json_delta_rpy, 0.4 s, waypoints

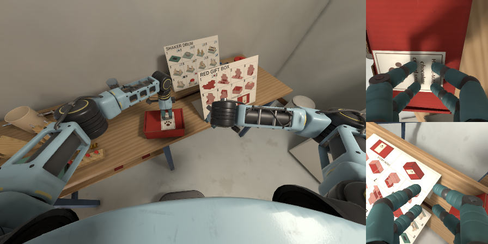R 445 -187 201, 55 -23 -80, -51 67 -54, 16, tips 18 -16 131, 19 16 131, -19 16 131, -19 -16 131. L 549 45 100, -4 0 -100, 100 3 -4, 20, tips 19 14 130, 19 -22 133, -19 -18 132, -19 13 130. Base. Head -5 56. Camera 122 -7 651, 56 -5 -83, -9 -100 0

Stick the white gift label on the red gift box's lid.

{"right": {"position": {"x": 1.4, "y": -0.2, "z": -0.7}, "rotation": {"roll": 0.0, "pitch": 0.1, "yaw": 0.0}, "index": {"index_x": 0.0, "index_y": 0.4, "index_z": 0.2}, "middle": {"middle_x": 0.0, "middle_y": -0.1, "middle_z": 0.0}, "ring": {"ring_x": 0.0, "ring_y": -0.7, "ring_z": -0.3}}, "left": {"position": {"x": -1.2, "y": -0.2, "z": -0.4}, "rotation": {"roll": -0.2, "pitch": 0.8, "yaw": -0.1}, "grip": 0.00, "thumb": {"thumb_x": 0.0, "thumb_y": -8.3, "thumb_z": -3.1}, "index": {"index_x": 0.0, "index_y": 22.8, "index_z": -8.4}, "middle": {"middle_x": 0.0, "middle_y": 18.8, "middle_z": -7.5}, "ring": {"ring_x": 0.0, "ring_y": -14.3, "ring_z": -5.9}}, "base": {"forward": -0.2, "left": 0.0, "turn_left": 0.0}}
